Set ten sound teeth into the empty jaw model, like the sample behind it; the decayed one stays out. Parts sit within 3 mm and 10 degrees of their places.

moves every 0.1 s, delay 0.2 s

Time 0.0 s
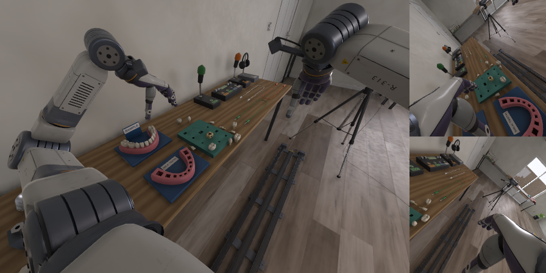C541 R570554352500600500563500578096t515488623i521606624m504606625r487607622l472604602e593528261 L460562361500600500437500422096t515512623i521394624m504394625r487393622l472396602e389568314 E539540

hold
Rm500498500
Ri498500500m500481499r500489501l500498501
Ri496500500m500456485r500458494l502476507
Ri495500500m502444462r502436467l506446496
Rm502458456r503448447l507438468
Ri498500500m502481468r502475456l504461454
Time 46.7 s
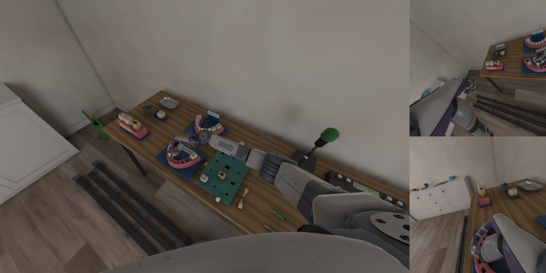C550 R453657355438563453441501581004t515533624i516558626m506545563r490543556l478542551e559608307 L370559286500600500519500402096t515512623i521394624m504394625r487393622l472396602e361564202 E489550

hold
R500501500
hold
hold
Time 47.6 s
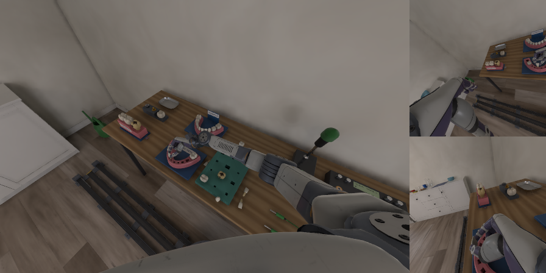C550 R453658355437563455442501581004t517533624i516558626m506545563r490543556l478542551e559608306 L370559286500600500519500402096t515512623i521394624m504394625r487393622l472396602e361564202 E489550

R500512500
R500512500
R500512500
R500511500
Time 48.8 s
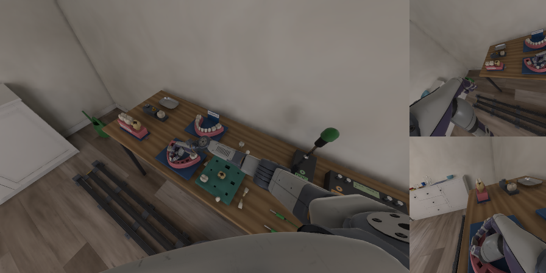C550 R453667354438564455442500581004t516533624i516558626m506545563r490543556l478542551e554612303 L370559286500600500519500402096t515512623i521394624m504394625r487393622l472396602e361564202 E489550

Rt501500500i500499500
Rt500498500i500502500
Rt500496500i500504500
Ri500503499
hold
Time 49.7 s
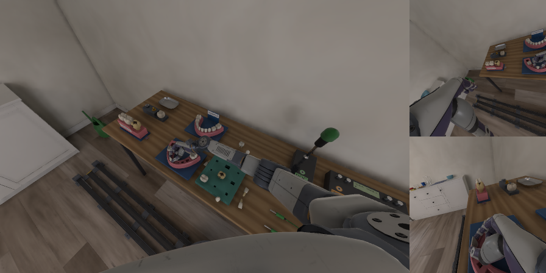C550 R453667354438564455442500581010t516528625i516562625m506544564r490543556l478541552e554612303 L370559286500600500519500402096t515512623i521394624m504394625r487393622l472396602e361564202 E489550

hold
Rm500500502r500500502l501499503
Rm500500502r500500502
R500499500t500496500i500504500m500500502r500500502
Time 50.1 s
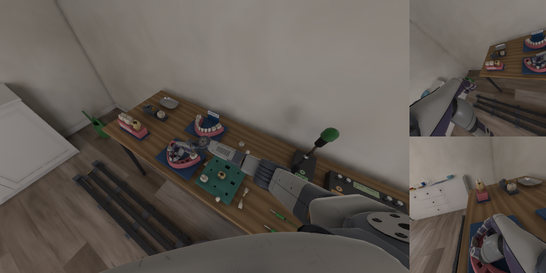C550 R453667354438564455442500581009t515530625i515564625m506543572r490541563l479539557e554612303 L370559286500600500519500402096t515512623i521394624m504394625r487393622l472396602e361564202 E489550

R500494500m500500502r500500502l500500502
R501489499501500499500
R508484494504497494500r500499501
R518483487508494489500r500499501
R534485476512491485500
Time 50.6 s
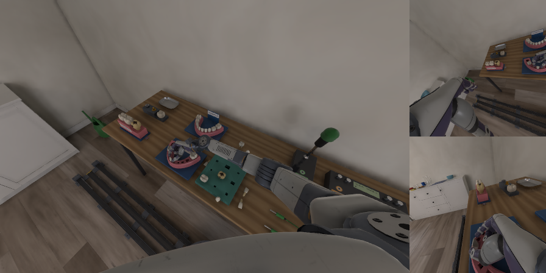C550 R453664354438565456442500581015t515526625i516568625m507543574r490541565l479539559e556611303 L370559286500600500519500402096t515512623i521394624m504394625r487393622l472396602e361564201 E489550

R546490466515489482500
R554495459517488481500
R556497458517489482500
R556500458516489483500e551484486
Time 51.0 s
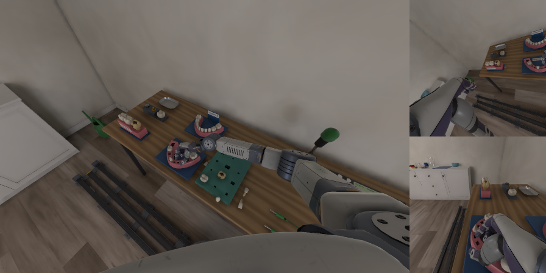C550 R468660344459583463433500574015t515526625i516568625m507543574r490540566l479539560e572604307 L370559286500600500519500402096t515512623i521394624m504394625r487393622l472396602e361564201 E489550

R556501458516489484500e549485482
R555502458517489485500e546487477
R556503458517489486500
R556504458518490487500
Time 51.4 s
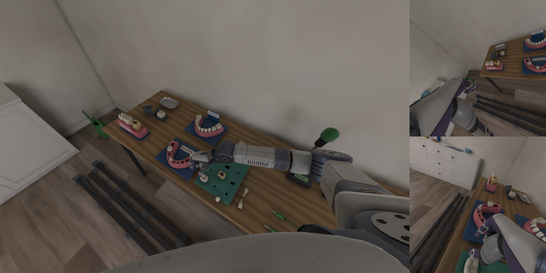C550 R490660329483596479423500564015t515526625i516568625m507543574r490540566l479539560e593597303 L370559286500600500519500402096t515512623i521394624m504394625r487393622l472396602e361564201 E489550

R557505457518490487500
R556506457518490488500
R556507459518490488500
R555509460518490489500
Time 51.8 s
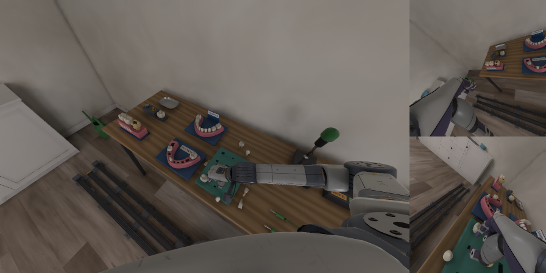C550 R512661314501600502415500553015t515526625i516568625m507543574r490540566l479539560e610593290 L370559286500600500519500402096t515512623i521394624m504394625r487393622l472396602e361564202 E489550

R553510461519490490500
R546510466517492492500
R536509473514493494500
R521506485508496496500
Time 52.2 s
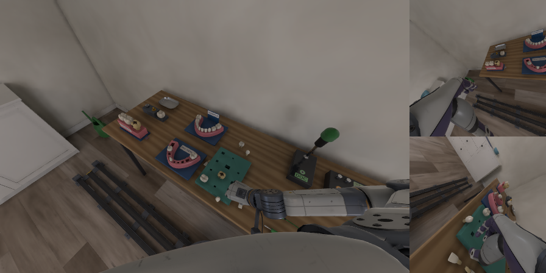C550 R534665299513595527409500542015t515526625i516568625m507543574r490540566l479539560e624585274 L370559286500600500519500402096t515512623i521394624m504394625r487393622l472396602e361564202 E489550

R509503494504498498500
R502501500
hold
hold
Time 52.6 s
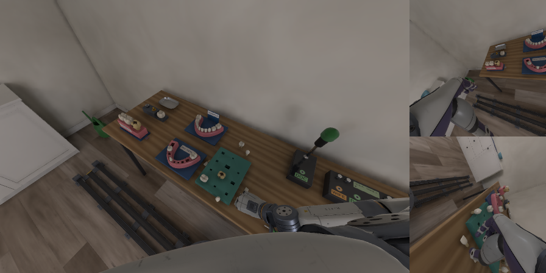C550 R541666294515592537407500537015t515526625i516568625m507543574r490540566l479539560e629580267 L370559286500600500519500402096t515512623i521394624m504394625r487393622l472396602e361564202 E489550

R500500500
hold
hold
R496510502
R493519503e492516504
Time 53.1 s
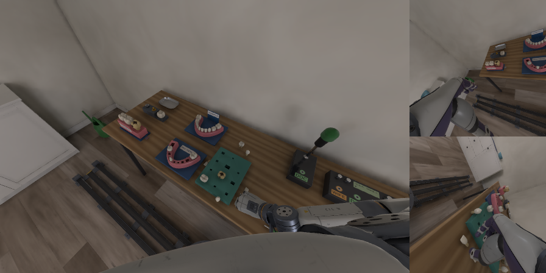C550 R541666294515592537407500537015t515526625i516568625m507543574r490540566l479539560e629580267 L370559286500600500519500402096t515512623i521394624m504394625r487393622l472396602e361564202 E489550

R494527504e490520504
R497528505e491517503
R500524504
R501516503
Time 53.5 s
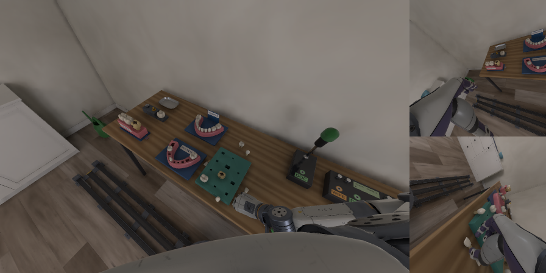C550 R540672295515591537407500537015t515526625i516568625m507543574r490540566l479539560e626585268 L370559286500600500519500402096t515512623i521394624m504394625r487393622l472396602e361564202 E489550

R501508501
hold
hold
R500501500t500506500i500495500
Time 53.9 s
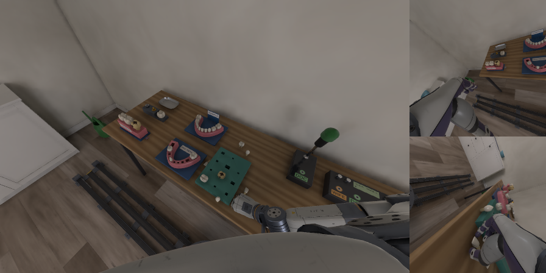C550 R540680297515591537407500537015t515526625i516568625m507543574r490540566l479539560e624589268 L370559286500600500519500402096t515512623i521394624m504394625r487393622l472396602e361564202 E489550

hold
Rt500506500i500495500
Rt500506500i500494500
Rt500505500i500494500
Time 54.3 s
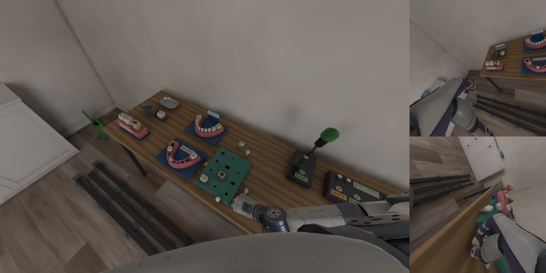C550 R540680297515591537407500537009t515530625i515565626m507543574r490540566l479539560e624589268 L370559286500600500519500402096t515512623i521394624m504394625r487393622l472396602e361564202 E489550

Rt500506500i501493500
Rt501503499i501495499
Rt501509497i502489496m500500499r500501498l500501499
Rt502515495i503484494m500500497r500500497l501500497
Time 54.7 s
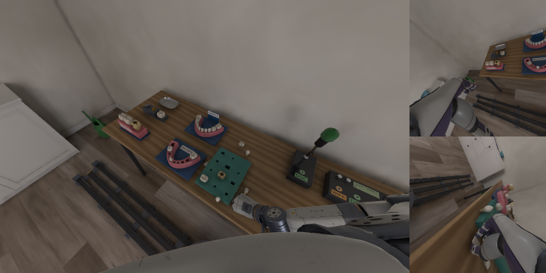C550 R540679297515591537407500537004t515534625i515562627m507543574r490540566l479539560e624589268 L370559286500600500519500402096t515512623i521394624m504394625r487393622l472396602e361564202 E489550

Rt502517494i503483494
Rt502517494i503483494m500500497r500500497l501501497
Rm500500497r500500497l501500497
Rm500500497r500500497
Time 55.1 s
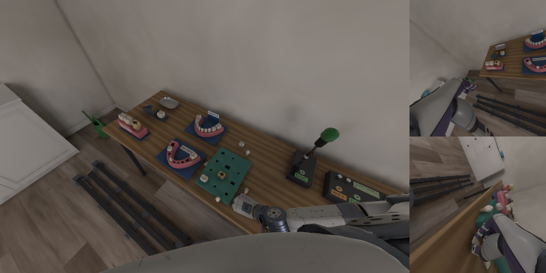C550 R540680297515591537407500537002t515535625i516561626m507543571r490540563l479539557e624589268 L370559286500600500519500402096t515512623i521394624m504394625r487393622l472396602e361564202 E489550

Rm500500497r500500497l500500498
hold
Rm500500497r500501497l500501498
Re499499504
Re498497510
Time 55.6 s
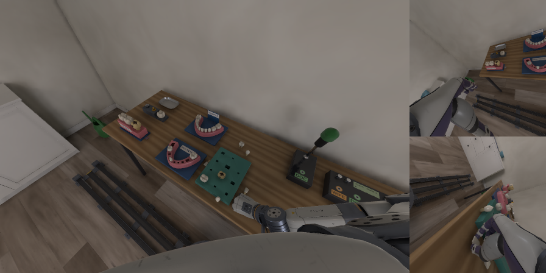C550 R540679297515591538407500537002t515535624i516561626m507544567r490540559l479540554e624589268 L370559286500600500519500402096t515512623i521394624m504394625r487393622l472396602e361564202 E489550

Rm500500497r499501498l500501499e497496516
R501501500500501500500e496495519
Re495495519
Rm500501499r500502499l500501499e495494519
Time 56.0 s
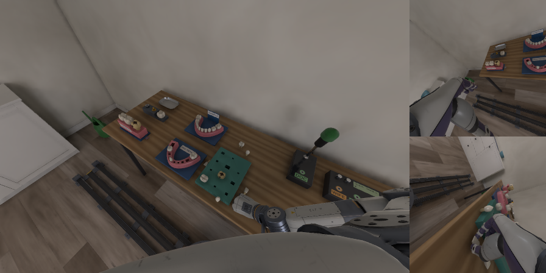C550 R540679297515591538407500537002t515535624i516561626m507544564r490541557l479541552e624588271 L370559286500600500519500402096t515512623i521394624m504394625r487393622l472396602e361564202 E489550

Re494495520
Re493495520
R500497500
R500492501499501500500e500492508
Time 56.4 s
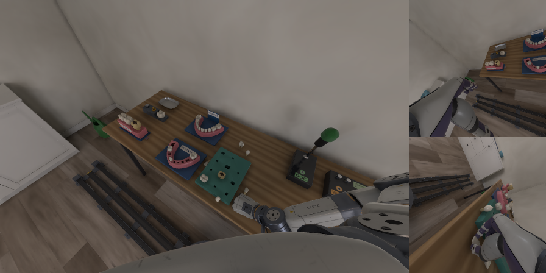C550 R540679297515591538408500538003t515535624i516561626m507544563r490543556l478542551e622586278 L370559286500600500519500402096t515512623i521394624m504394625r487393622l472396602e361564202 E489550

R495482505496508502500t502514495i502485495e501492506
R489473511491517505500t501509497i501490497e499493508
R481470516488524508500t501507498i501492498e495497511
R476471521487528510500t501508498m500500501r500500501l500500501
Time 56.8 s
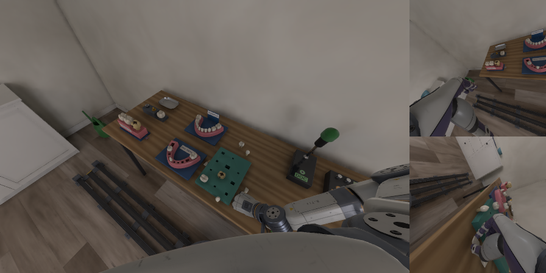C550 R539675297516593534410499544003t515535624i516561626m507545563r490543556l478542551e621583282 L370559286500600500519500402096t515512623i521394624m504394625r487393622l472396602e361564202 E489550

R472476523487530511500
R471480524488530512500
R469483525490529514500
R469485525492529515500
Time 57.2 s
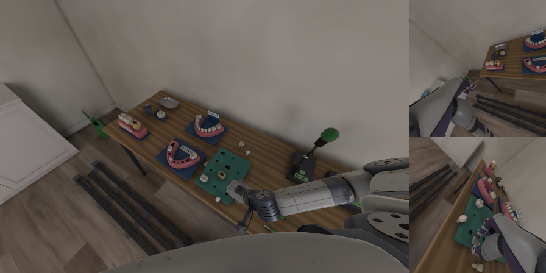C550 R529665304511599512432499574004t515534625i516561626m507544563r490543557l478542552e618583286 L370559286500600500519500402096t515512623i521394624m504394625r487393622l472396602e361564201 E489550

R468487526493529515500e478517514
R468489526494529516500e476519513
R467490526496529517500t501510497i501489497e475522510
R468492525498530517500t501509497i501490497e473526505
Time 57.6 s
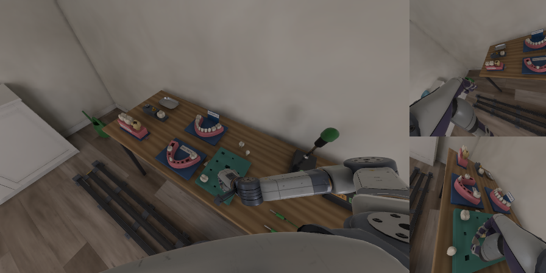C550 R517660314493600499466499594004t515534625i516561626m507545563r490543557l478542552e611590292 L370559286500600500519500402096t515512623i521394624m504394625r487393622l472396602e361564202 E489550

R468493524500530517500t502511497i502489497e470528502
R467494524502530517500t501509497i501491497r500500499l501500499e467531500
R467495524503529517500t502511497i502489497m500501499e463533498
R466496523505529516500t502512497i502487496e459533496
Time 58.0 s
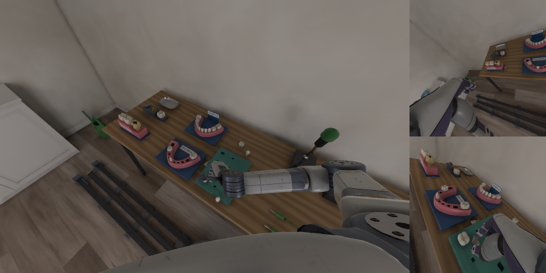C550 R503657324471596504505498600003t515534624i516561626m507545563r490543557l478542552e600599295 L370559286500600500519500402096t515512623i521394624m504394625r487393622l472396602e361564201 E489550

R466497523507530516500t502511497i502489497e454533494
R466498522508530516500t501509497i501491497e449531492
R466499521510530515500t501508497m500499501e446529490
R467500520511529514500t501510497i501490497e441525489
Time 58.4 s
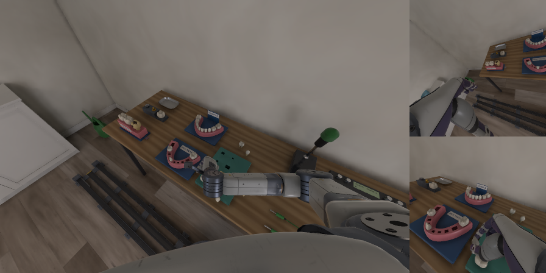C550 R490654333456586524544497590004t516534625i516561626m507545563r490543556l479542551e585611293 L370559286500600500519500402096t515512623i521394624m504394625r487393622l472396602e361564201 E489550

R467502519512529512500t501509497i501491497l500500501e437521488
R467503519514530511500t501509498i501492498e433516488
R469505517515529510500t501510497i501490497e431511485
R472506515515529508500t501512497i502489497e430505484
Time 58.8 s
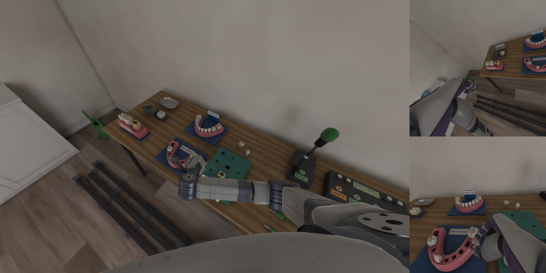C550 R477654342457573553575497566004t515534624i516560626m507544563r490543556l478542551e563621289 L370559286500600500519500402096t515512623i521394624m504394625r487393622l472396602e361564202 E489550

R480508510512523506500t501513496i502487496m500501499l500500499e444498491
R489510505508515503500t501515495i502485495e463494498
R497509502504507502500t501513496i502486495e483494503
R500506501502503501500t501508498i501491497e493496505
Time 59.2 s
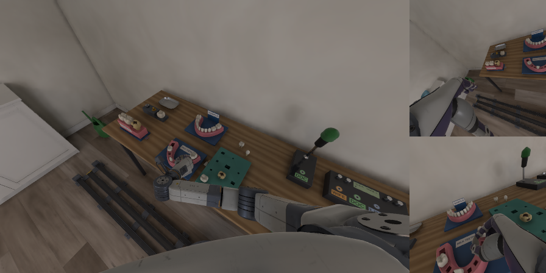C550 R468656348473557577593496536003t515535624i515561626m507545563r490543556l478542551e538623284 L370559286500600500519500402096t515512623i521394624m504394625r487393622l472396602e361564202 E489550

Rm500499501l501500501e498497506
Rr500500501
Ri501492498e500497506
R500501500
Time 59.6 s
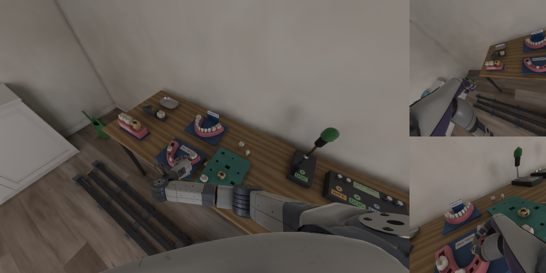C550 R467658349475554580595496532004t515534625i515560626m507545563r490543556l478542551e533622286 L370559286500600500519500402096t515512623i521394624m504394625r487393622l472396602e361564201 E489550

hold
hold
hold
R500501499499501499500
R500503499498501498500
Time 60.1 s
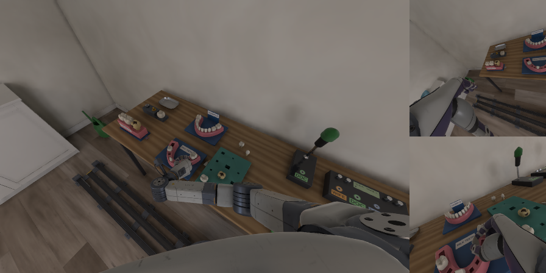C550 R468658349475555580595496532003t515534625i515561626m507544563r490543557l479542552e533621287 L370559286500600500519500402096t515512623i521394624m504394625r487393622l472396602e361564201 E489550

R499506499
R500508500
R500510500
R501511500
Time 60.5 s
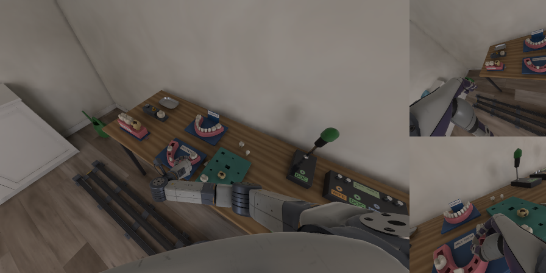C550 R468659349477556579595495531003t515534625i515561626m507544563r490543557l479542552e532621287 L370559286500600500519500402096t515512623i521394624m504394625r487393622l472396602e361564202 E489550

R500512499
R500511499
R500509500e497503493
R500507500e498503492
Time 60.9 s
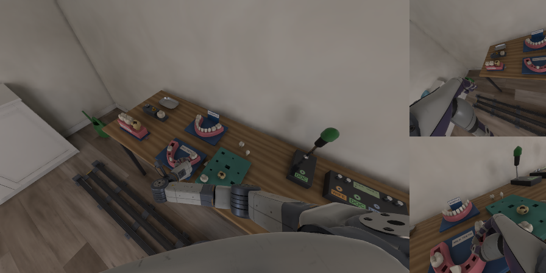C550 R468663349477556579595495531003t515534625i515561626m507544563r490543557l479542552e531621286 L370559286500600500519500402096t515512623i521394624m504394625r487393622l472396602e361564202 E489550

R500504500e498503494
R500502500
hold
hold
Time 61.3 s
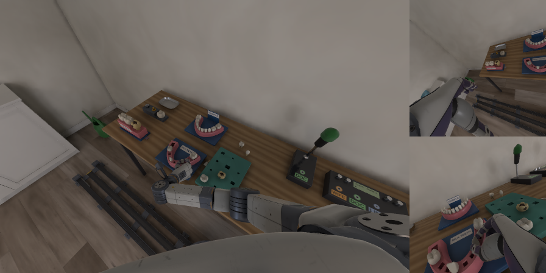C550 R468666348477557579595495531003t515534625i515561626m507544563r490543557l479542552e530622283 L370559286500600500519500402096t515512623i521394624m504394625r487393622l472396602e361564202 E489550

hold
Rt501504499i501495499
Rt500499500i500499500
Rt500498500i500502500
Rt500496500i499504500
hold
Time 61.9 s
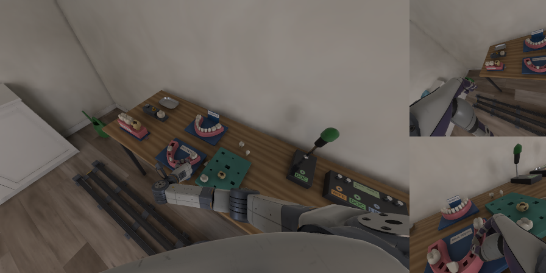C550 R468666348477557579595495531004t515534625i515562626m507544563r490543557l479542552e530622283 L370559286500600500519500402096t515512623i521394624m504394625r487393622l472396602e361564202 E489550

Rm500500501r500500501l500500501
Ri500500499m500500502r500500503l500500503
Ri500499499m499499507r500498506l501498505
Ri500498499m499500505r500499504l500499503
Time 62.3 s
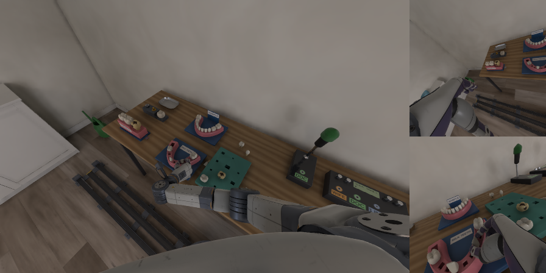C550 R468666348477556579595495531010t515530625i515565626m507544564r490543557l478542552e530622283 L370559286500600500519500402096t515512623i521394624m504394625r487393622l472396602e361564202 E489550

Rm500500503r499500503
Ri500499500m500500502r500500502l500499503
Rm500500502r500500502l501498503
Rr500500502l501499503
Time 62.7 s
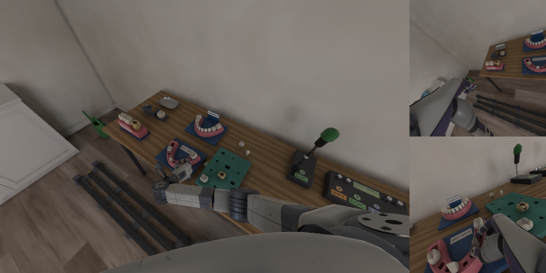C550 R468666348477556579595495531009t515530625i515564625m506544569r490542562l478541556e530622283 L370559286500600500519500402096t515512623i521394624m504394625r487393622l472396602e361564202 E489550

Rt500497500i500503500m500500502r500500502
R500495500m500500502r500499501l500500501
R500490500499499500500m500500502r500499501e506498507
R501488501494492498500m500500502e519500510
R501489502489483495500e531501511
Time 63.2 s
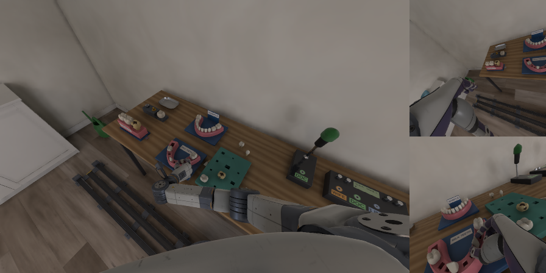C550 R468666348477557579595495531012t515528625i515566625m507543572r490541565l479539559e530622283 L370559286500600500519500402096t515512623i521394624m504394625r487393622l472396602e361564202 E489550

R502490502485477493500e538499514
R501490502483475492500
R500491503483474490500
R499492503484473488500
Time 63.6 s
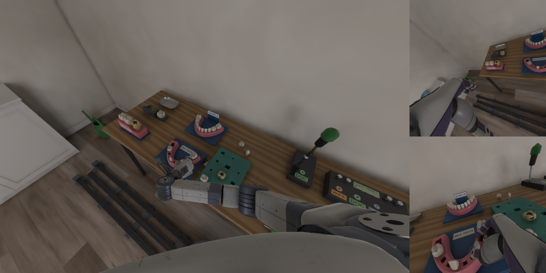C550 R468662348467567567588495548013t515527625i515567626m507543574r490541566l479539560e540622287 L370559286500600500519500402096t515512623i521394624m504394625r487393622l472396602e361564202 E489550

R499492503486473486500
R499492502487473485500e517482525
R498491502488474484500e512479526
R498492502490474483500e507478525
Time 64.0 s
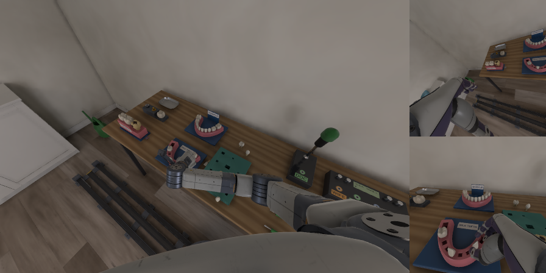C550 R467660348461584537565497576013t515527625i515567626m507543574r490541566l479539560e551618295 L370559286500600500519500402096t515512623i521394624m504394625r487393622l472396602e361564201 E489550

R497492502491474482500
R497493501493473481500
R496493501494473481500
R496494500496473481500
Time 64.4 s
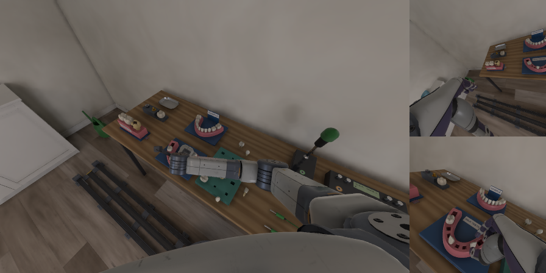C550 R467657348472595513535498594013t515527625i515567626m507543574r490541566l479539560e554610304 L370559286500600500519500402096t515512623i521394624m504394625r487393622l472396602e361564201 E489550

R496495499498474481500
R496495499499475481500e491480516
R497497499500479484500e491483513
R498499499501484488500
